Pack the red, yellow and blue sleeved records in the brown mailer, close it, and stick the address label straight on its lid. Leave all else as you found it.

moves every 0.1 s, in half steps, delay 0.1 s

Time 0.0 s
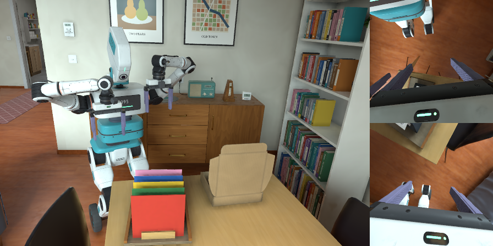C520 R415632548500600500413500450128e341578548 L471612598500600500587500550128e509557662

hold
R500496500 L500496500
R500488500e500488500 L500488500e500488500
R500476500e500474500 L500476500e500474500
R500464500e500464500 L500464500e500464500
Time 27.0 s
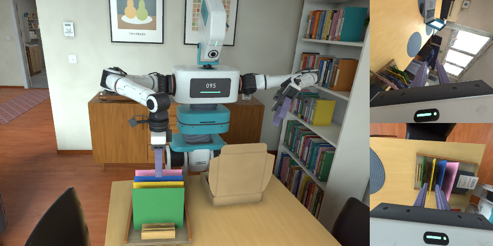C520 R484626457500600504491496600026e434553510 L589577471456529415524412458030e667557587

hold
hold
hold
hold
R500520500500502500500
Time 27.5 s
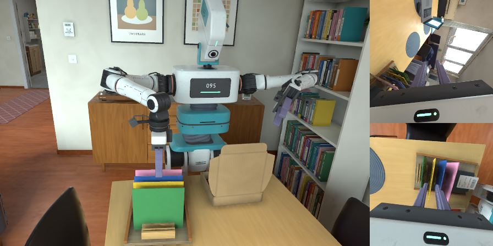C520 R484627457500600504491496600026e434553510 L590577471456527415522411460030e667558587

R500542502
R500554502
R500554502e501514496
R500544502
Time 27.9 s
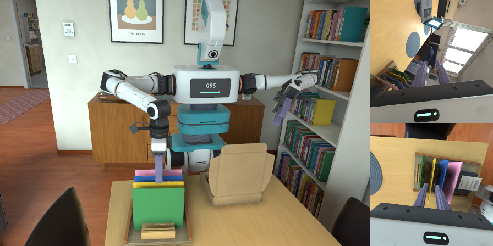C520 R484634457500600504492496600026e433556509 L590577471456527415523411460030e667558587

R502532500
R500518500
hold
hold
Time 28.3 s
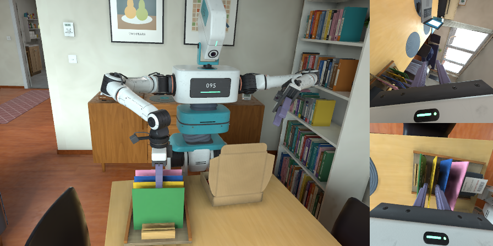C520 R484642458500600504492496600026e434558509 L590577471456527415523411460030e667558587

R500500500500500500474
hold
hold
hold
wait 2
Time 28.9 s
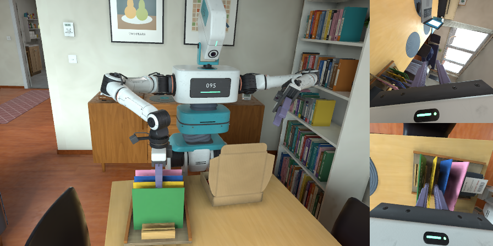C520 R484642458500600504492496600008e434558509 L590577471456527415523411460030e667558587

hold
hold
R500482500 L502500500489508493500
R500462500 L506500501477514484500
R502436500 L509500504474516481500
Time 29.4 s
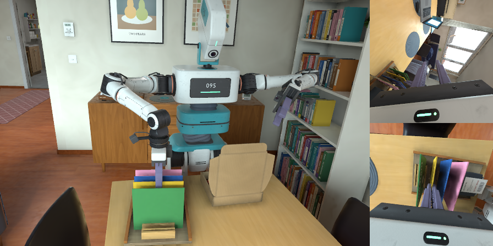C520 R484640458500600504492496600003e434558509 L590577471454525415520409462030e667558588

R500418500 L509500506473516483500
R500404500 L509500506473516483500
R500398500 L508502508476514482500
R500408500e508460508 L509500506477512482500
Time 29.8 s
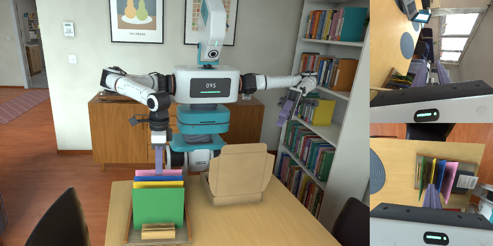C520 R484623458500600503492497600000e433552511 L592577472447515417503402481030e668561592

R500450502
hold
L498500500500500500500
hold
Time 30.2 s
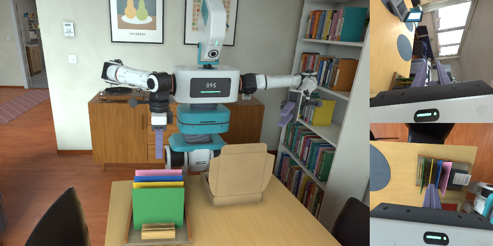C520 R484610458500600504492496600000e434546512 L593577473443511418495401491030e668560593

hold
R500518492502500500526
R502538484504500501500
R501554488
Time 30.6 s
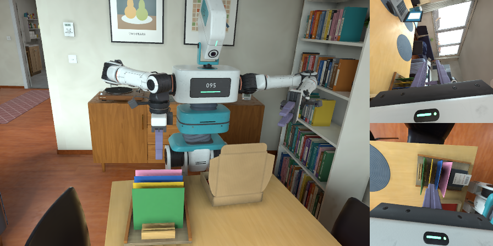C520 R484613457499600505492495600000e436548510 L593577473443511418495401491030e668561593

R500562498
R499562504
R499558504500500498500
R501552504
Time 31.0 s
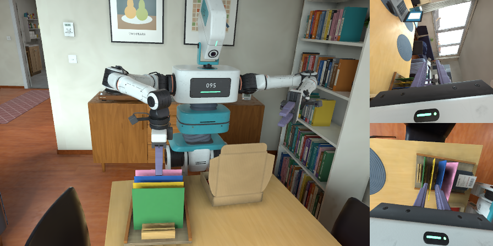C520 R484625456499600506492494600026e436552509 L593577473443511418495401491030e668561593

R501546504
R500542502
R498540501
R500534502
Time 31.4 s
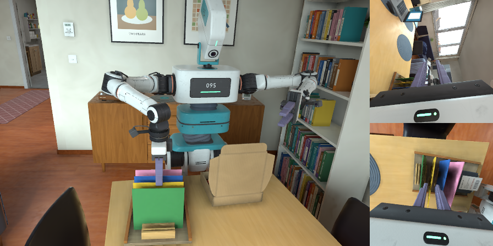C520 R484637457500600506492494599026e435558508 L593577473443511418495401491030e668561593

R500526502
R500514500
Re502492500
hold
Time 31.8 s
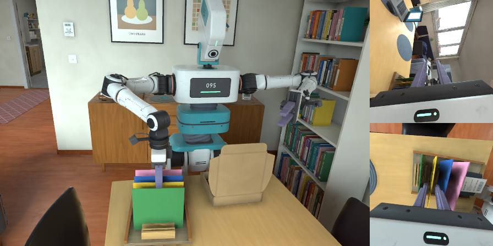C520 R484642457500600506492494599026e435559508 L593577473443511418495401491030e668561593

R502498500500500500474
hold
R500500500
hold
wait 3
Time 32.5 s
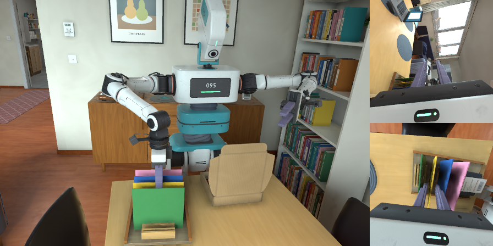C520 R484642457500600506492494599026e435558508 L593577473443511418495401491030e668561593

hold
hold
hold
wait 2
R500484500 L503500503493504494500
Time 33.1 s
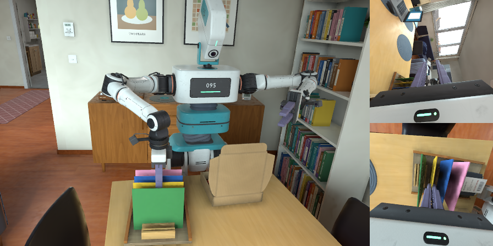C520 R484642457500600506492494599003e435558508 L593577473443511418495401491030e668561593

R500464500 L506502508486508489500
R502438500 L510502511479512483500
R500420500 L512504511476514480500
R500406500 L511506513476514480500e502516509
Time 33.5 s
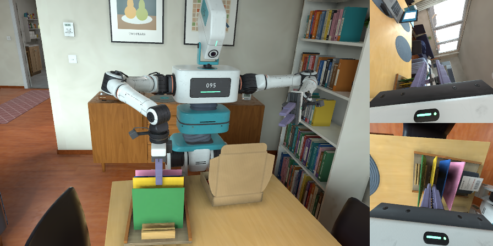C520 R484632457500600506492494599003e435554509 L594578475438507421484401504030e668560595

R500400500 L511508515476514478500e504524511
R500396500 L512512519476514478500
R500396500 L512512519476516478500
R503402503500498500500 L512514519476516478500e501512504
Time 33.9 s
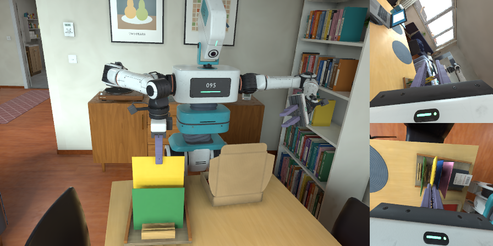C520 R484609457500600506492494599003e436545511 L597580479431504428470408524030e669564597

R508408508500494498500 L511516521477516476500e501516504
R520422521501486494500 L511518523479516476500e501510506
R531436532502478492500 L511518523479516476500
R537450542501474488500 L510518525479516476500
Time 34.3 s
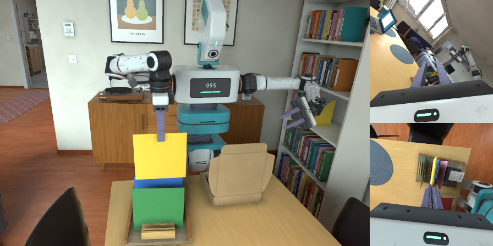C520 R486592459502600506486494599003e438540512 L599583483424505435460418541030e669566598

R540462549501472486500 L510520527481516477500
R537470552502470484500 L510522527481518477500
R535476551502470482500e480496514 L512524529481518477500
R533482551500472482500 L513526530481518477500
